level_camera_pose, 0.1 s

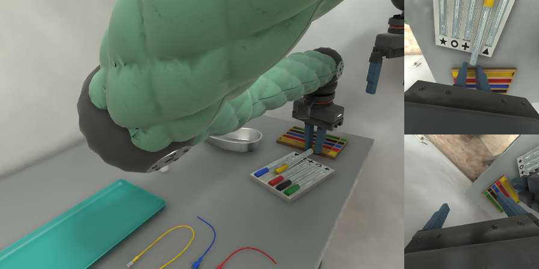R 447 226 665, 0 100 0, -94 0 -33, 110. L 270 373 640, 5 100 3, -58 0 81, 19. Camera 405, -3 45 89, 100 6 0
R612556416500600500406500467110 L568593410505600503442500581019

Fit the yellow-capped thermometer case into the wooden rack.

L566593409504600503442500581028
